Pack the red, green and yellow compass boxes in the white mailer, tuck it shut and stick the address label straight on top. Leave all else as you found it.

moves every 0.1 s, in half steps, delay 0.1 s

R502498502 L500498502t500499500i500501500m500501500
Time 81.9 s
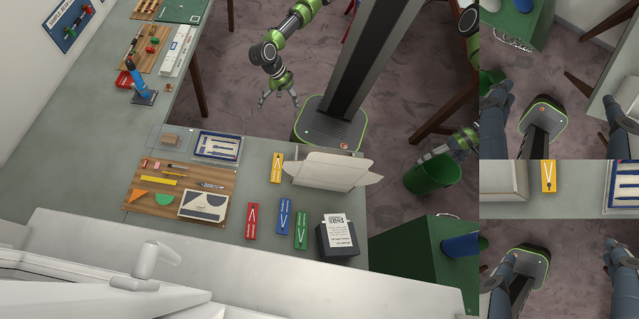C563 R535701415502599488400503509126t500425646i512574647m488574647e570629489 L671702351491599488402489486126t500575645i512426647m488426647e696635446

L508494499t500491500i500509500m500509500
L517490496498500500500t500488500i500512500m500512500
L531484492t500489500i500511500m500511500
L542478489496498498500t500489500i500511500m500511500
L554470484496496498500t500489500i500511500m500511500
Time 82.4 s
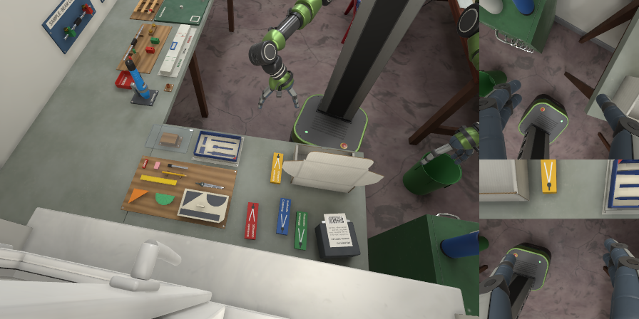C563 R535701415502599488400503509126t500425646i512574647m488574647e570629489 L673701350491599487402489486109t500564646i512438647m488438647e697635445

L567466481494496495500t500489500i500511500m500511500
L575462478494496495500t500489500i500511500m500511500
L581458477494496495500t500489500i500511500m500511500
L579458477494496495500t500489500i500511500m500511500
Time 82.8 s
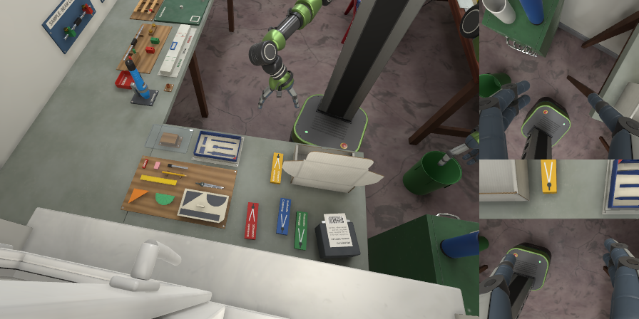C563 R535701415502599488400503509126t500425646i512574647m488574647e570629489 L683696347493599484402491485083t500550646i512451647m488451647e699635444

L577458479494496495500t500497500i500503500m500503500
L569462482494498495500t500488498i500509499m500509499
L560468485494498497500t500497500i500502500m500502500
L548474489496498498500t500489498i500509499m500509499
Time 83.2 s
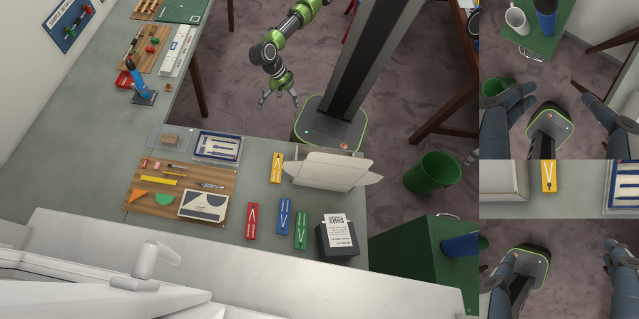C563 R535701415502599488400503509126t500425646i512574647m488574647e570629489 L695689343495598481402492483063t500540646i512460647m488460647e702634442

L537478492496498498500t500502500i500499500m500499500
L525484495
Lt500505501
hold
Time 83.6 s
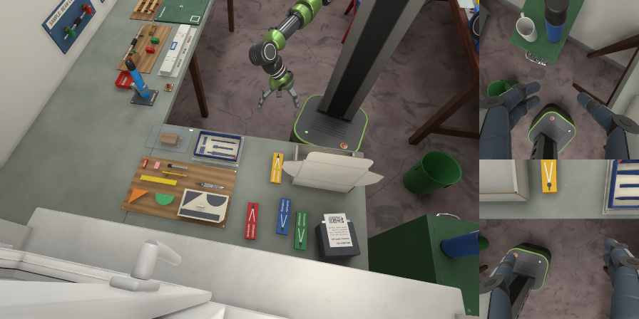C563 R535701415502599488400503509126t500425646i512574647m488574647e570629489 L702686341497598479402493482056t500537645i512463646m488463646e704633440

L502498502
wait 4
L500496504
hold
hold
hold
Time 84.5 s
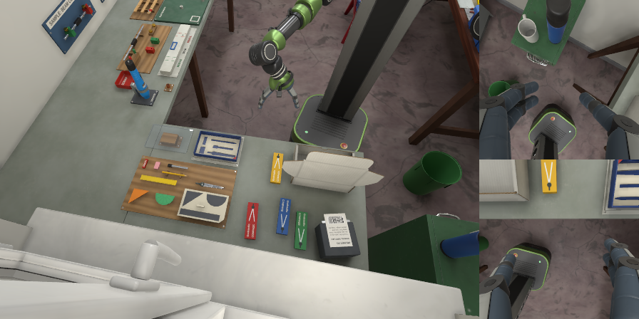C563 R535701415502599488400503509126t500425646i512574647m488574647e570629489 L703685341497598479402493482060t500539646i512462646m488462646e704633440

hold
B503497498
B508493496
R498500502 B513487493
B518482491
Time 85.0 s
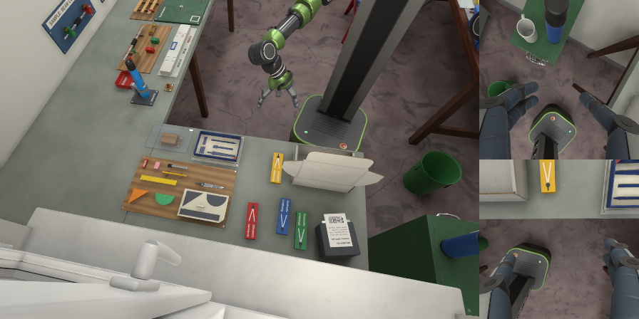C563 R533701415501599488400502510126t500425646i512574647m488574647e568629489 L701685340497598479402493483060t500539646i512462646m488462646e702633439

B523477488
B529473485
B533468482
B536464480
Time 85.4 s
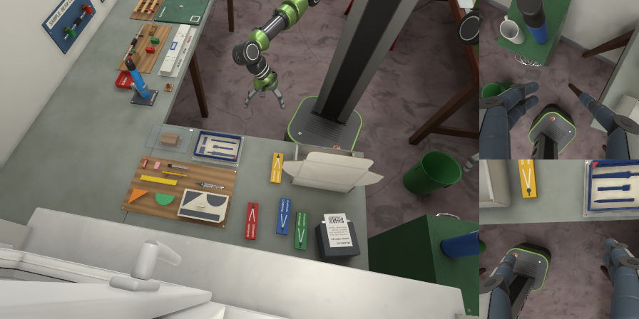C563 R518701415501599488401503513126t500425646i512574647m488574647e555629488 L683685334496598479401493486060t500539646i512462646m488462646e688633434

B540460479
B543457477
B546453475
B548451473
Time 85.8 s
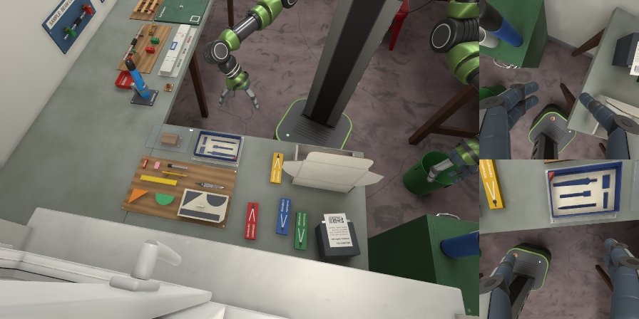C563 R491701416500599488402503519126t500425646i512574647m488574647e533629487 L651685326495598479401493492060t500539646i512462646m488462646e661633425

B551449472
B553447471
B554446471
B554446471
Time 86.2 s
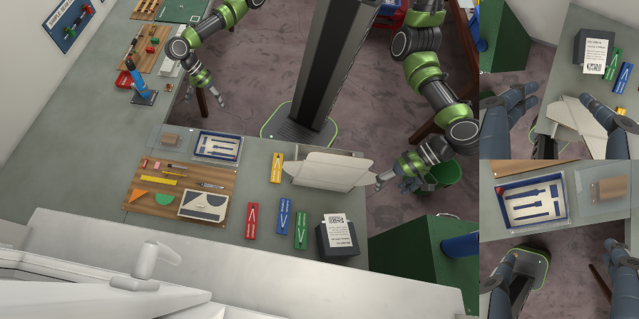C563 R455701421499599488404503527126t500425646i512574647m488574647e503629488 L607685318493598480400493500060t500539646i512462646m488462646e626633416

B554446471
B553446471
B553447471
B551448472
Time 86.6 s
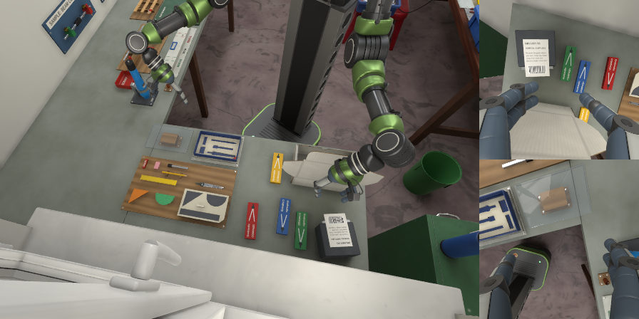C563 R413701429498599488407503535126t500425646i512574647m488574647e464629492 L555685312492598481401493509060t500539646i512462646m488462646e578633408

B549450473
B546453475
B544457476
B541460478
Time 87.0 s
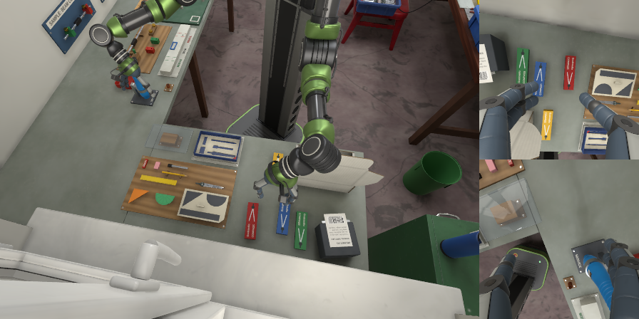C563 R384702438498599488409503542126t500425646i512574647m488574647e442629496 L517685312491598481401494516060t500539646i512462646m488462646e552633406

B537464480
B533467483
B528472485
B524477487
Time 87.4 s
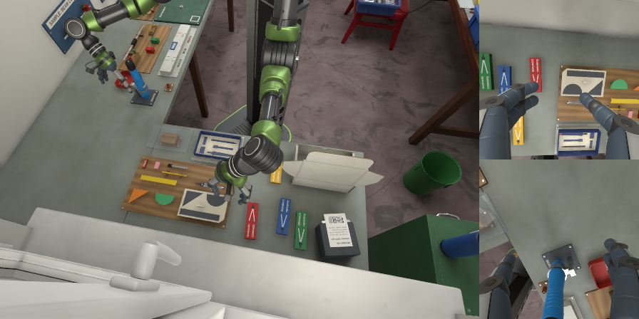C563 R359702447497599488412503547126t500425646i512574647m488574647e421630502 L485685313489598482403494522060t500539646i512462646m488462646e525633405

B519482490
B514487493
B508492496
hold
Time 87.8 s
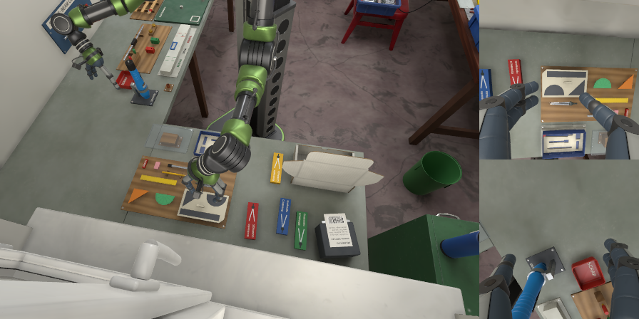C563 R345702453497599488413503550126t500425646i512574647m488574647e409630505 L467685315489598482403494525060t500539646i512462646m488462646e510633405

hold
hold
hold
hold
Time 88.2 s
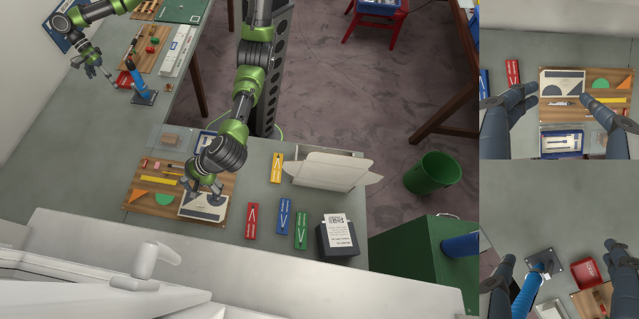C563 R345701453496599488413503550126t500425646i512574647m488574647e409630506 L467685315489598482403493525060t500539646i512462646m488462646e510633405

hold
hold
hold
hold
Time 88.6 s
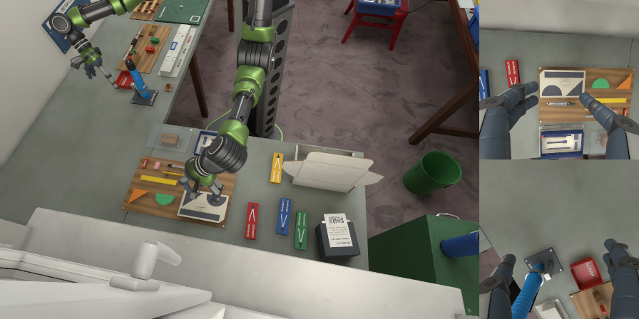C563 R345702453496599488413503550126t500425646i512574647m488574647e408629505 L467685315489598482403493525060t500539646i512462646m488462646e509633405

hold
R502504502 L502504502
R500518502e496516498 L500518502e498516496
R500536502e496534498 L500536502e498534496
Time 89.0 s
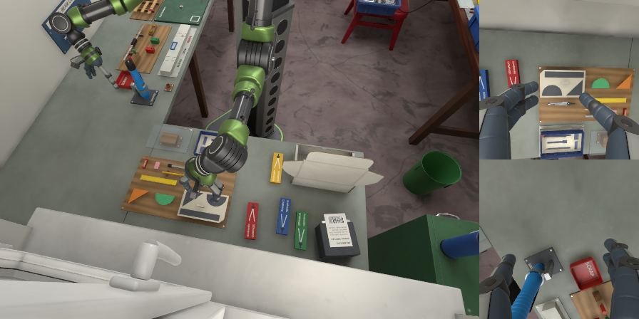C563 R345701453496599488413503550126t500425646i512574647m488574647e408629505 L467685315489598482403493525060t500539646i512462646m488462646e509633405

R500554502e496550498 L500554502e498550498
R500564500e494554497 L500564502e498556498
R502564500e494554497 L502562502e498556498
R502558502e496554498 L502558502e498556498
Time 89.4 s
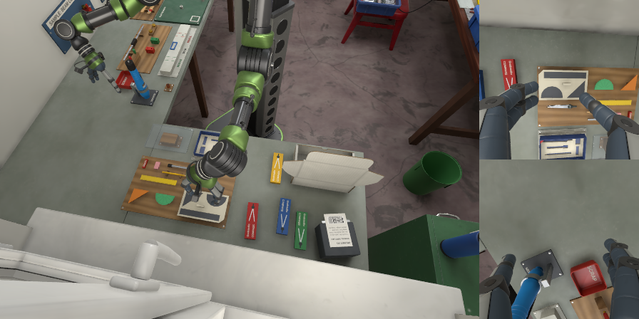C563 R345709453496599488413503550126t500425646i512574647m488574647e408636505 L467693315489598482403493525060t500539646i512462646m488462646e509640405

R502546502e500556500 L502546502e498554498
R502530502e500546500 L502530502e498544498
R502514502
hold
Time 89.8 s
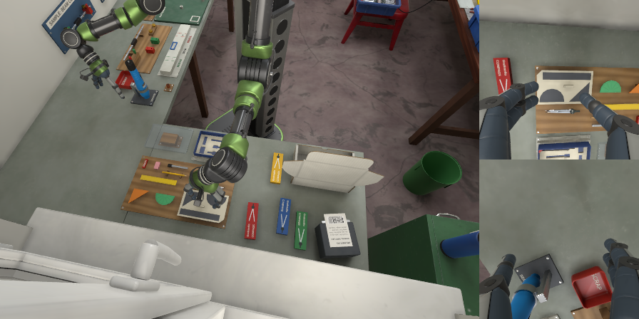C563 R345717453496599488413503550126t500425646i512574647m488574647e408645505 L467701315489598482403493525060t500539646i512462646m488462646e509648405

hold
hold
L523512497498498500500
L545528493494496497500
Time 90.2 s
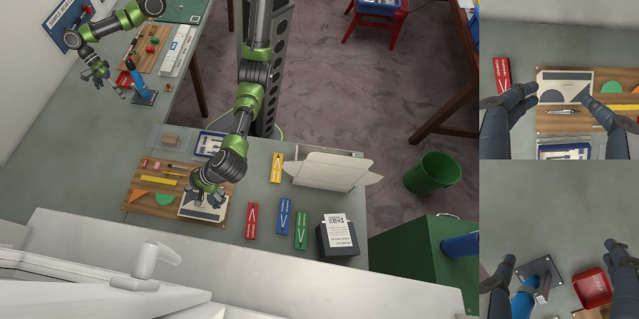C563 R345718453496599488413503550126t500425646i512574647m488574647e408646505 L467702315489598482403493525060t500539646i512462646m488462646e509650405

L578552487491494495500
L605568484487492494500
L625580482483488492500
L635586485481488492500
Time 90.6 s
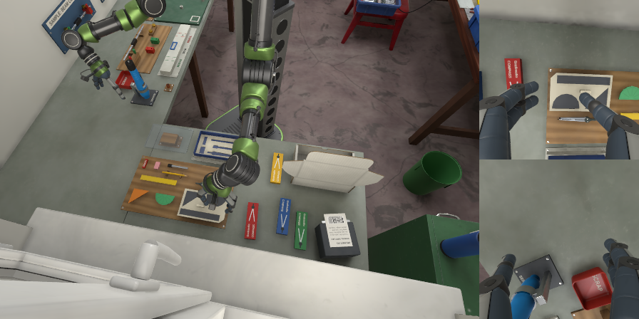C563 R345718453496599488413503550126t500425646i512574647m488574647e408646505 L479710312491597477402497522060t500539646i512462646m488462646e512651406

L632586487479486490500
L622582490481488490500
L595574493483490492500
L565560493487492494500
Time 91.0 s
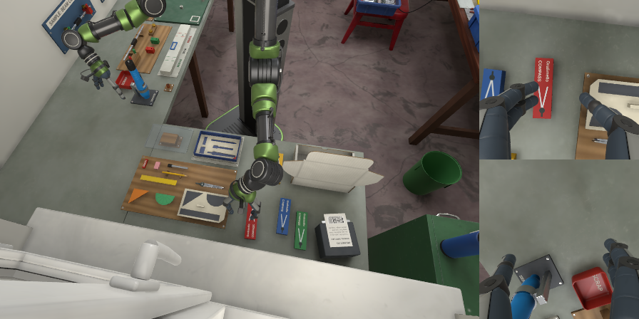C563 R345718453496599488413503550126t500425646i512574647m488574647e408646505 L500724309498594467401503515060t500539646i512462646m488462646e517652410

L536540498
L516520500496496498500
hold
hold
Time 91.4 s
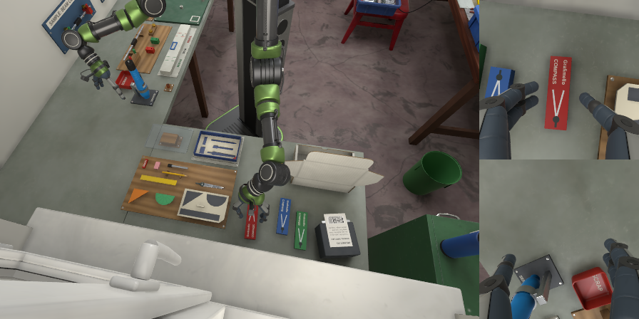C563 R345718453496599488413503550126t500425646i512574647m488574647e408646505 L506731309501593462401505512060t500539646i512462646m488462646e519652410

hold
L500506500
L502514498
L502524496
L502532496
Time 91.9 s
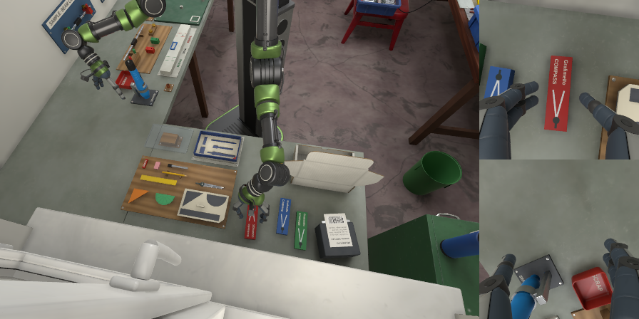C563 R345718453496599488413503550126t500425646i512574647m488574647e408646505 L506732308501593462401506512060t500539646i512462646m488462646e519652409

L500534496
L500534496
L500528496
L500522498
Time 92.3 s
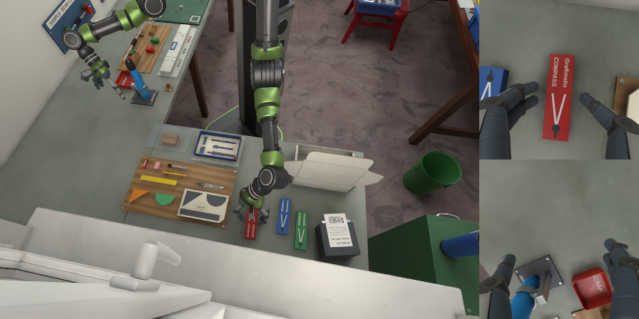C563 R345718453496599488413503550126t500425646i512574647m488574647e408646505 L506737307501593462401506511060t500539646i512462646m488462646e519651406

L500512498
hold
hold
L502500502
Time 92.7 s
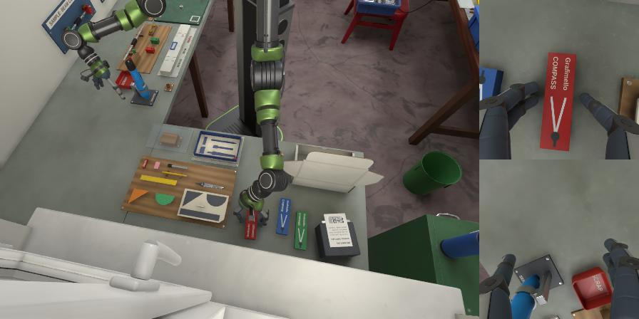C563 R345718453496599488413503550126t500425646i512574647m488574647e408646505 L506740307501593462401506512060t500539646i512462646m488462646e519650404

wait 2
Lt500491500i500508500m500508500
Lt500488500i500512500m500512500
Lt500488500i500512500m500512500
Lt500497500i500502500m500502500
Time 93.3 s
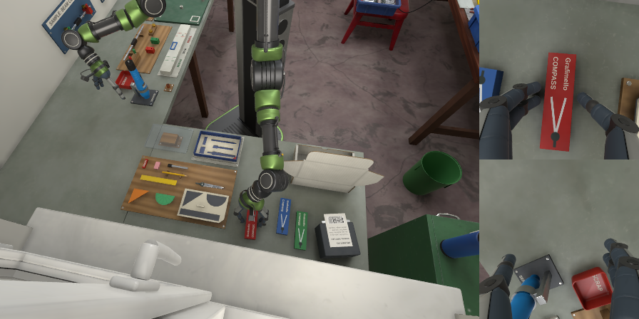C563 R345718453496599488413503550126t500425646i512574647m488574647e408646505 L506740307501593462401506511048t500533646i512468647m488467647e519650403

Lt500493498i500505499m500507499
Lt500488496i500509498m500510498
Lt500487496i500510498m500511498
Li500511498m500512498
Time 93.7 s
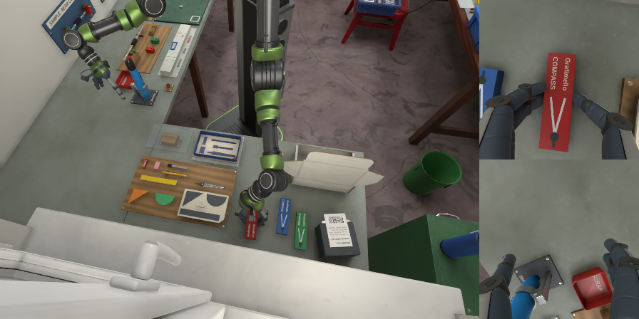C563 R345718453496599488413503550126t500425646i512574647m488574647e408646505 L506740307501593462401506511037t500526645i512472646m488472646e519650403

hold
hold
L499478508m500511497
L498454514500498500500
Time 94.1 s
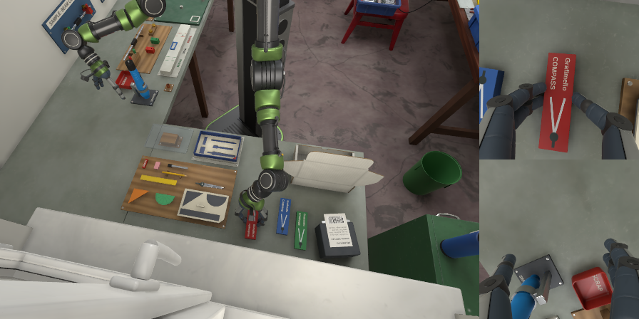C563 R345718453496599488413503550126t500425646i512574647m488574647e408646505 L506740307501593462401506511036t500526644i512473647m488472647e519650404

L498430532504492500500t500491498i500508498m500510498
L498420554508486501500t500493499i500502500m500509498
L498418588514480504500i500502499
L498422619515476508500t500491498i500503499m500511497
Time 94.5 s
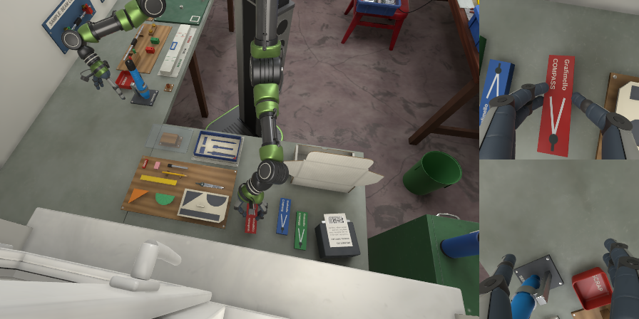C563 R345718452496599488413503550126t500425646i512574647m488574647e408646505 L506730312503594465400506507034t500526645i512477646m488472647e518653412

L504432643515472512500t500490497i500504499m500512497
L510444658515472514500t500489497i500505499
L519454665514472516500t500488497i500506499m500513497
L527462666512472517500
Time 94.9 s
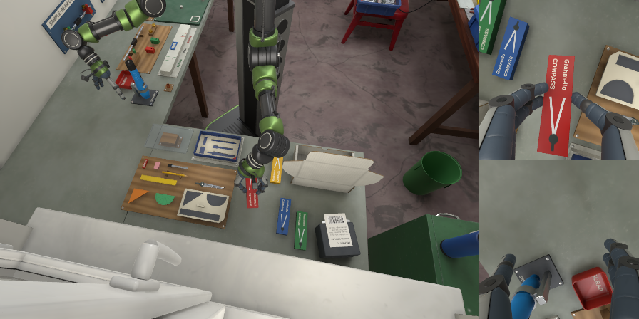C563 R345718453496599488413503550126t500425646i512574647m488574647e408646505 L507719334502596473400500493034t500525645i512476646m488472647e517656433

L540466664512470519500
L552468659510466517500
L564468642509462511500
L573468621506460503500i500507498m500514496
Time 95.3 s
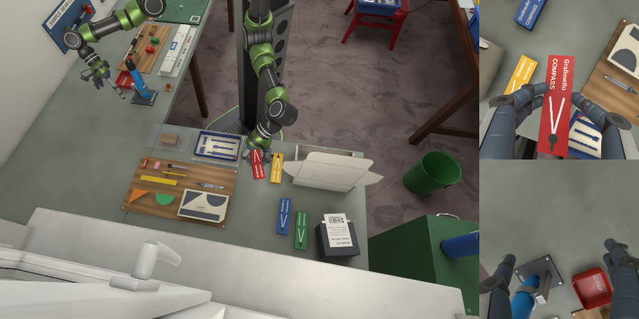C563 R345718453496599488413503550126t500425646i512574647m488574647e408646505 L513714360496598479403490476034t500525645i512476646m488472647e513655457

L586470590503456494500
L600472560501454488500
L622476528502450484500
L641482502500446482500
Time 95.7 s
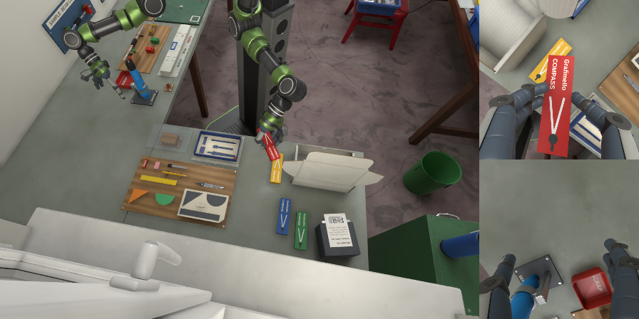C563 R345718453496599488413503550126t500425646i512574647m488574647e408646505 L526709375503598480412493453034t500525645i512476646m488472647e501650470

L657490480500444480500
L665498465498442480500
L666508453498444482500
L663518446498444482500
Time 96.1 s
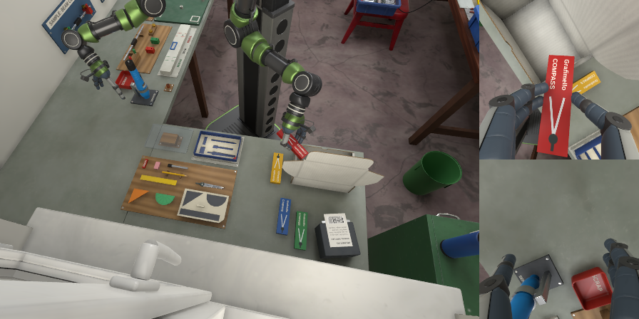C563 R345718453496599488413503550126t500425646i512574647m488574647e408646505 L550707372518597483430500429034t500525645i512476646m488472647e498651462

L648532440498448482500
L628546440498452482500
L595552446496462483500
L565550457496472485500
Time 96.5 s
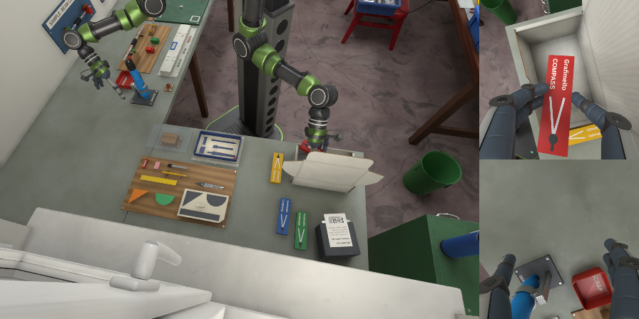C563 R345718453496599488413503550126t500425646i512574647m488574647e408646505 L573712363530595489453505412034t500525645i512476646m488472647e506655450

L535534474497484490500
L518518486
hold
Lt500493499i500503499m500511497
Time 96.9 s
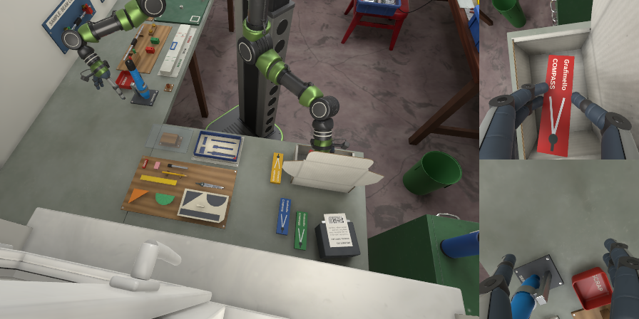C563 R345718453496599488413503550126t500425646i512574647m488574647e408646505 L579718359536593491462506408034t500525645i512476646m488472647e511656446

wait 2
Lt500492498
hold
L502500500
hold
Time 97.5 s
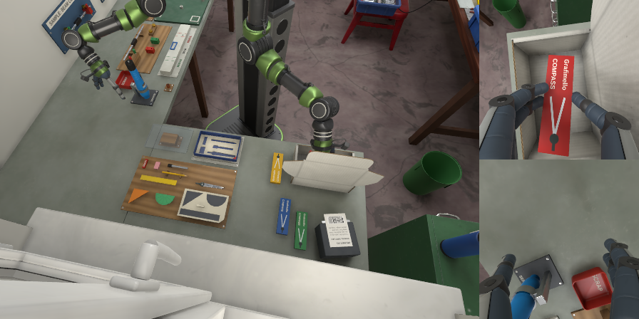C563 R345718453496599488413503550126t500425646i512574647m488574647e408646505 L579718358537593491462506408034t500526645i512477646m488472647e511656446

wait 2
L504520502
L504542502
L504572502
L504588502
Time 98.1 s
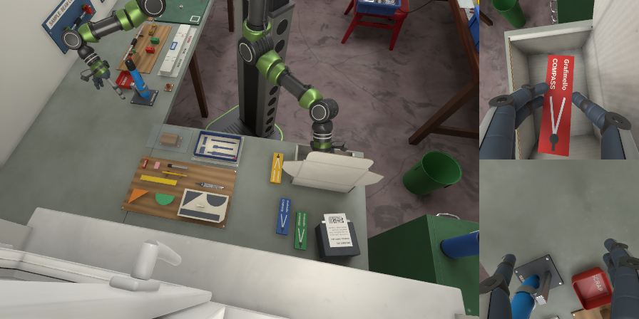C563 R345718453496599488413503550126t500425646i512574647m488574647e408646505 L580723358537593491462506408034t500526645i512477646m488472647e512656445

L502590504
L502578504t500491497m500512496
L502558502t500489497i500504499m500513496
L502540502t500488496i500506499m500514496
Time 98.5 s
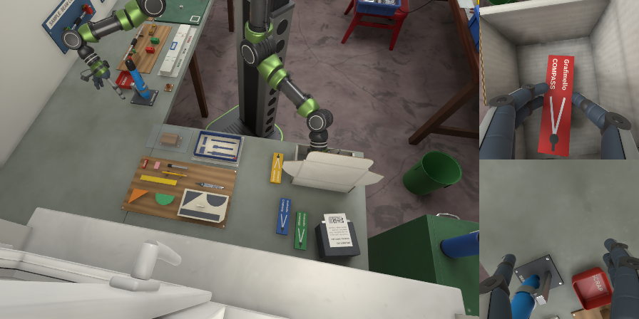C563 R345718453496599488413503550126t500425646i512574647m488574647e408646505 L580736359537593491462506408034t500526645i512477646m488472646e513656443

L500522502t500492498i500503500m500511497
hold
hold
Lt500490498i500504500m500513497
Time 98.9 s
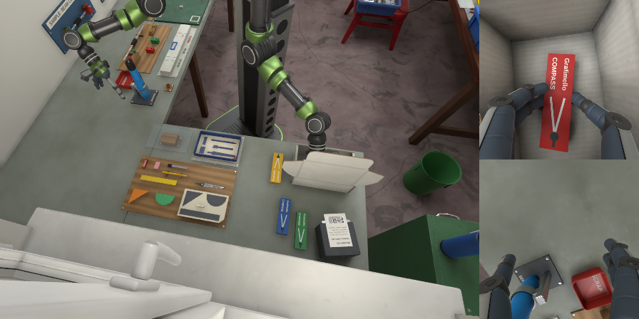C563 R345718453496599488413503550126t500425646i512574647m488574647e408646505 L580739359538592491462506408034t500526645i512476646m488472646e514656442

Lt500489497i500505499m500514496
Lt500488496
Lt500494498i500503500m500507498
Lt500501500i500500501m500499500
Lt500502500i500499500m500498500
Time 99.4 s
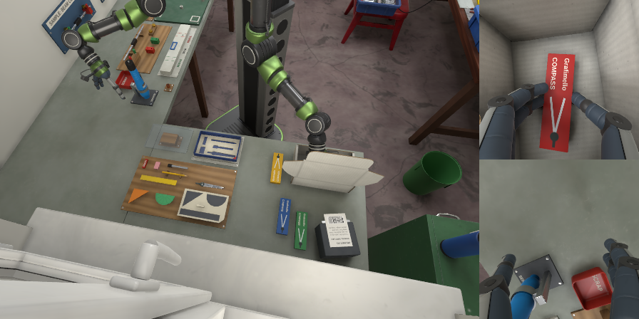C563 R345718453496599488413503550126t500425646i512574647m488574647e408646505 L580739359538592491462506408035t500526645i512476645m488472647e514656442

Lt500503500i500497500m500497500
Lt500503500i500495501m500497500
Lt500507500i500490501m500494500
Li500488502m500496500
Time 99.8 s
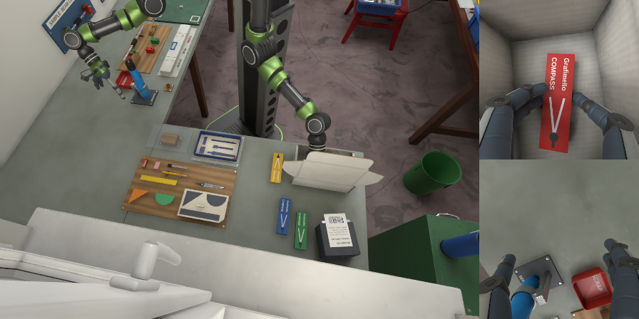C563 R345718453496599488413503550126t500425646i512574647m488574647e408646505 L580739359537592491462506408041t500530645i512475645m488469647e514656442

Lt500505500i500489502
L502500500i500491501
Li500498500
Lt500502500i500502500
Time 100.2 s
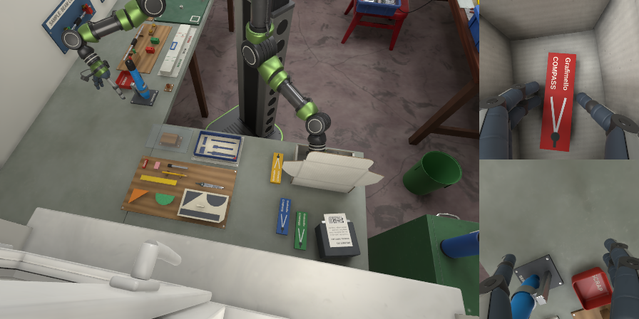C563 R345718453496599488413503550126t500425646i512574647m488574647e408646505 L580739359537593491462506408054t500535645i512462647m488466646e514656442

Lt500502501
L502492502i500503500
L500482502
L502462502
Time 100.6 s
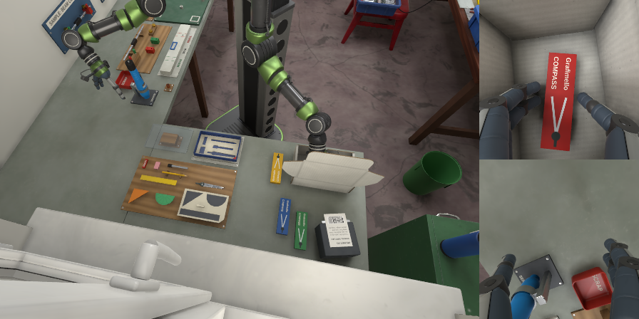C563 R345718453496599488413503550126t500425646i512574647m488574647e408646505 L580739359537593491462506408054t500536646i512465647m488466647e514656442

L502440500t500499500
L502418502
L500402502
L499402506500504500500
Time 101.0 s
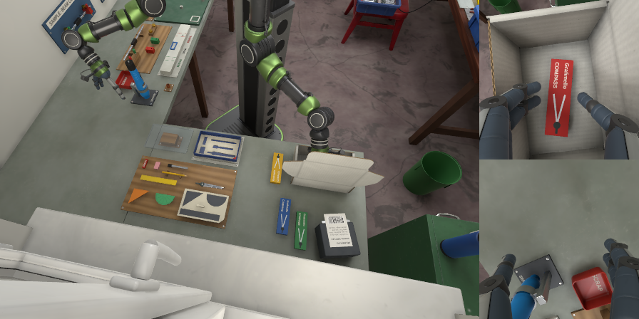C563 R345718453496599488413503550126t500425646i512574647m488574647e408646505 L580729359537593491462506408054t500536646i512465647m488466647e513656444

L497416510500510502500
L492440519498522502500
L485456528498534504500
L472470535495546506500
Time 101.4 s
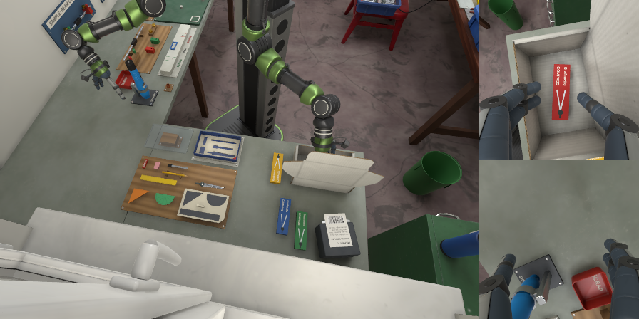C563 R345718453496599488413503550126t500425646i512574647m488574647e408646505 L579716361535593487453505412053t500536646i512465647m488466647e509656447

L456476535493556507500
L440480531489564507500
L427482524487566507500
L415486518487568507500
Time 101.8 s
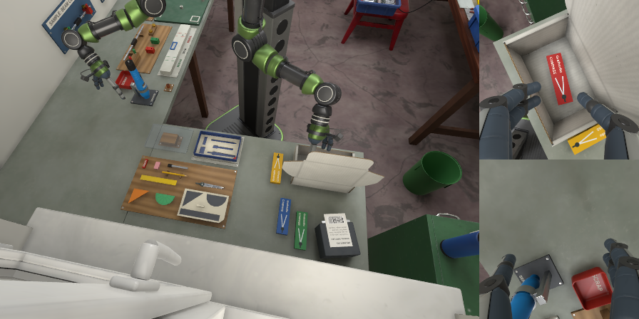C563 R345718453496599488413503550126t500425646i512574647m488574647e408646505 L570712366525593472427499432053t500536646i512465647m488466647e504655450

L404488515485568504500
L392494514486568502500
L380500514484568498500
L374510514483564494500
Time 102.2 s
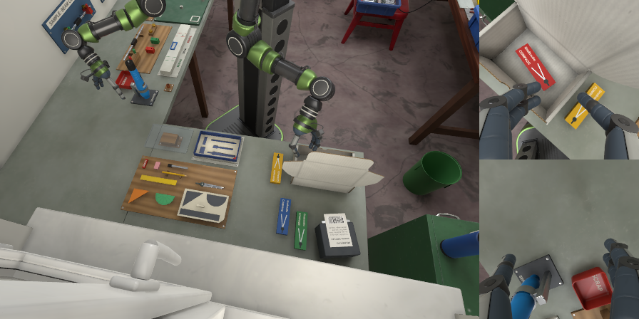C563 R345718453496599488413503550126t500425646i512574647m488574647e408646505 L555711367513591460409495459053t500536646i512465647m488466647e501654453

L372526513481560490500
L386542513482554486500
L408556510482548484500
L439564505482540484500
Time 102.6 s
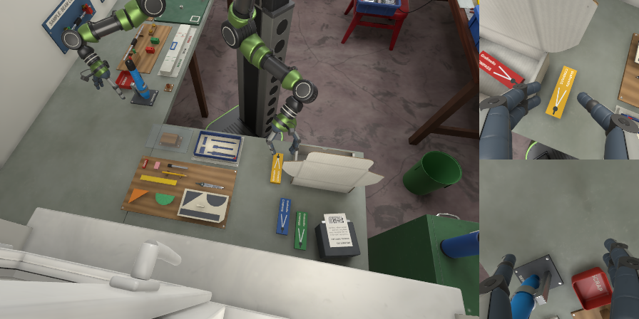C563 R345718453496599488413503550126t500425646i512574647m488574647e408646505 L535715369503586448400498491053t500536646i512465647m488466647e496651462

L470570499484534484500
L495568491485528486500
L514564487487524488500
L519548488491518491500
